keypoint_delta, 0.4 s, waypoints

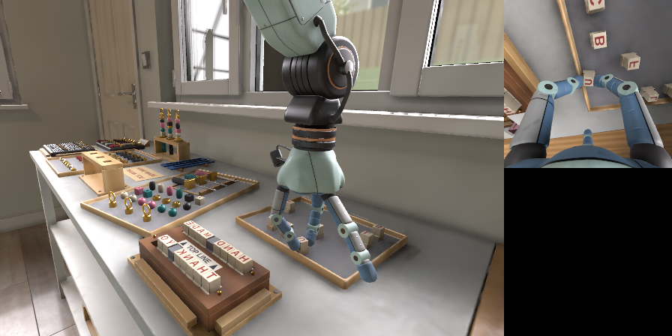R 87 213 371, 0 100 1, 100 0 -2, 80, tips 0 -15 147, 14 9 147, -97 56 127. Base. Camera 1003, 1 25 97, 100 -2 0

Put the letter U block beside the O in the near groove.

R497472501515500489485500506t500502499i498495499m500500499 B500500500
